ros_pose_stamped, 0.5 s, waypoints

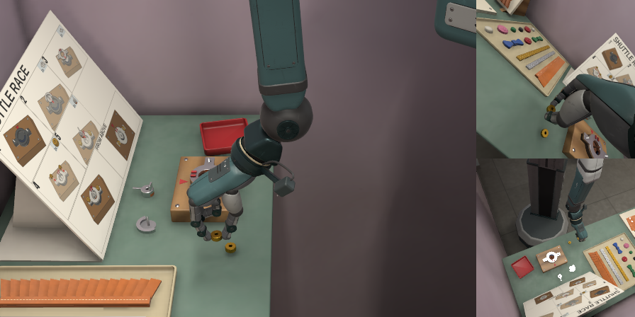R 393 319 80, 0 0 -100, 74 67 0, 6, tips 15 32 124, 16 61 126, 7 45 62. Base. Camera -212 913 861, 54 -59 -60, -75 -65 -4
pose: {position: {x: 0.3934, y: 0.3194, z: 0.0798}, orientation: {x: 0.407, y: 0.913, z: -0.002, w: 0.000}}
gripper: {position: 0.0056}
thumb: {thumb_x: 0.0152, thumb_y: 0.0324, thumb_z: 0.1244}
index: {index_x: 0.0162, index_y: 0.0611, index_z: 0.1256}
middle: {middle_x: 0.0068, middle_y: 0.0448, middle_z: 0.0625}
base: {forward: 0.0000, left: 0.0000, turn_left: 0.000}

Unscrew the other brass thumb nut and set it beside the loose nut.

pose: {position: {x: 0.3895, y: 0.3237, z: 0.0207}, orientation: {x: 0.405, y: 0.914, z: -0.001, w: -0.001}}
gripper: {position: 0.0000}
thumb: {thumb_x: 0.0168, thumb_y: 0.0435, thumb_z: 0.1214}
index: {index_x: 0.0176, index_y: 0.0504, index_z: 0.1224}
middle: {middle_x: 0.0068, middle_y: 0.0449, middle_z: 0.0624}
base: {forward: 0.0000, left: 0.0000, turn_left: -0.001}
